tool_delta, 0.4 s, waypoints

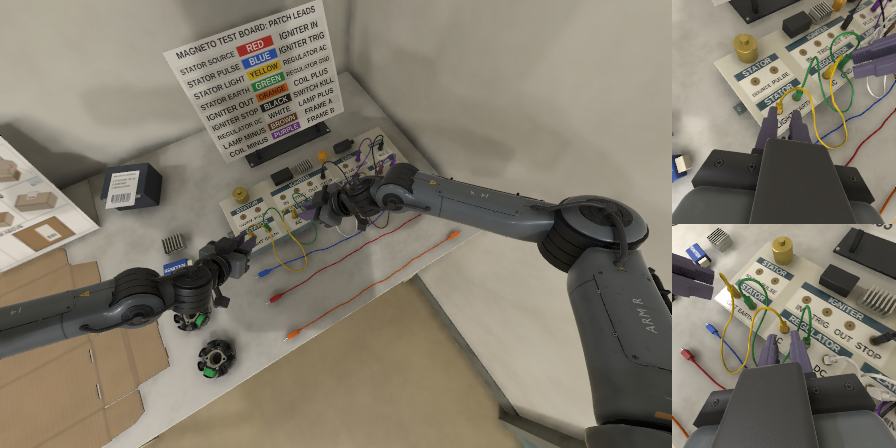R -79 646 319, -70 69 18, 23 -1 97, 20. L -226 643 234, 18 69 70, 96 1 -27, 20. Base. Head -3 66. Camera 736, 0 92 40, 100 0 0

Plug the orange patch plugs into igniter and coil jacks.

R438510379504454471500 L488560432496455530500 E499500
